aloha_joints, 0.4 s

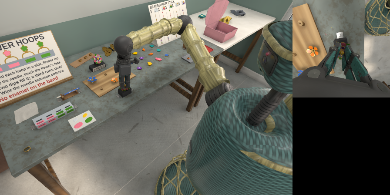R joints 124 64 73 125 -71 -93 -146, 569 -282 73, 0 -1 -100, -42 91 -1, 16. Torso joints 404. Base. Camera 391 396 706, 5 -69 -72, -99 -15 7
[2.165, 1.113, 1.267, 2.174, -1.233, -1.628, -2.544, 0.15, 0.404, 0.000, 0.000, 0.000]

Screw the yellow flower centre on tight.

[2.168, 1.113, 1.263, 2.174, -1.232, -1.626, -2.510, 0.07, 0.403, 0.000, 0.000, 0.000]
